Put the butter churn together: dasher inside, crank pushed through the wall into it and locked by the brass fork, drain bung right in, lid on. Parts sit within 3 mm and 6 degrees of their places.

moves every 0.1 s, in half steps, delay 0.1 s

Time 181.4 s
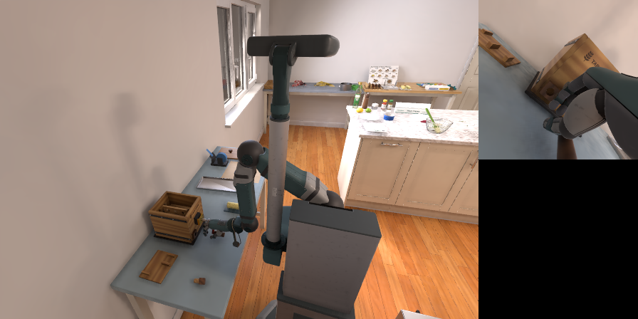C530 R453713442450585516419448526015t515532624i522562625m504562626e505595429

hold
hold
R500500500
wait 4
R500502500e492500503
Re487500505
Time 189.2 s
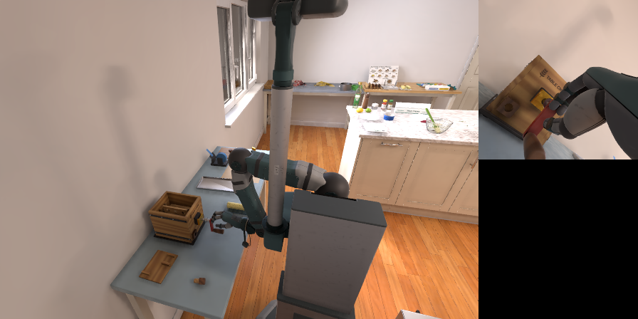C530 R462700448425558530446419521016t515532624i521561625m504563626e495607439

R479500508
R479500508m500508503
R479502508
R477502510
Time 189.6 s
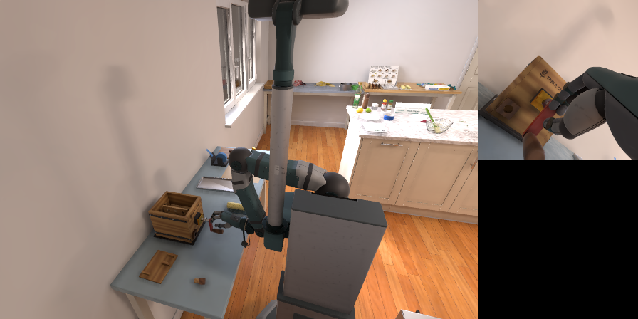C530 R461700448424558530446419521015t515532624i521561625m504562626e495606439

hold
R479500508i501519503
R481500508
R481500508500500502500i500519502m499509502
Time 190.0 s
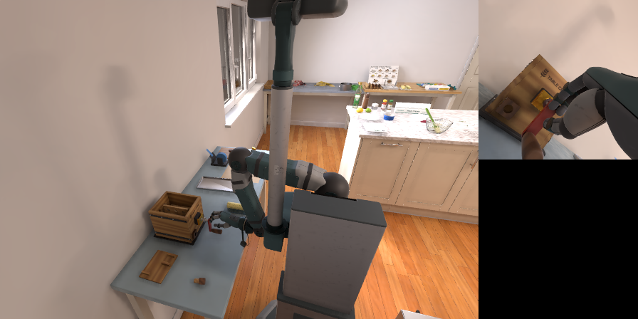C530 R460700449425558530446419521015t515532624i522561625m504562626e495606439

R479500508
R479500508
R479500508i500519503
R481498508m500509503
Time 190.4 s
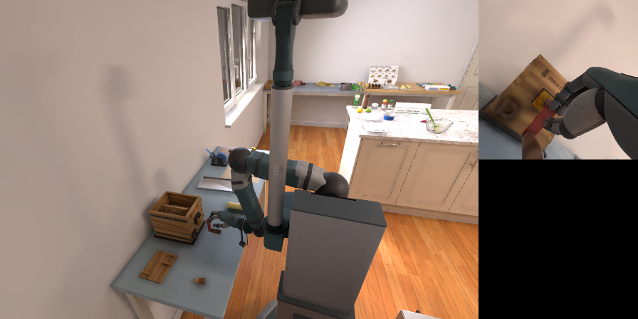C530 R458700449424558530446418521015t515531624i521561625m504562625e495606438

R481498508
R479500510
R479500510i501520503
R479500508
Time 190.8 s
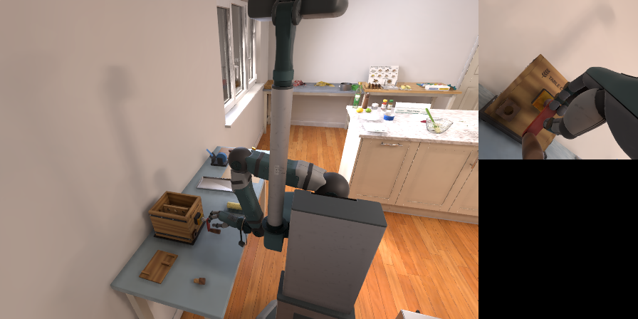C530 R458700449424558530446418521015t515531624i521561625m504562625e495606438

R481498508
hold
Ri501520504m500509503
hold
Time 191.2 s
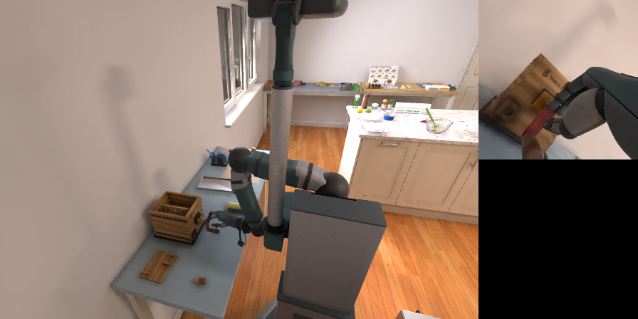C530 R457700449424558530446419521015t515531624i521561625m504562625e495606438

hold
Ri501521503m500507503
hold
Ri501521502
R485500508m500506502
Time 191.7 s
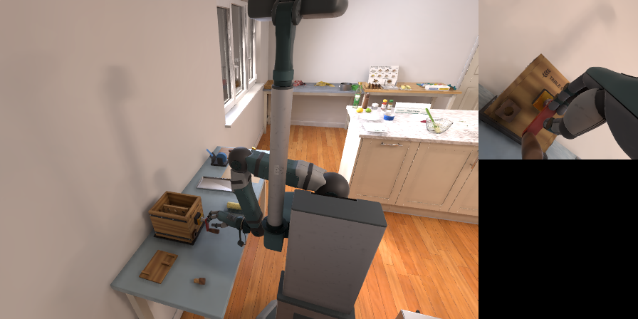C530 R457700449424558530446419521016t515531624i521561626m504563626e495606438

R483500510
Ri501521502m500506502
R481500508m500505502
hold
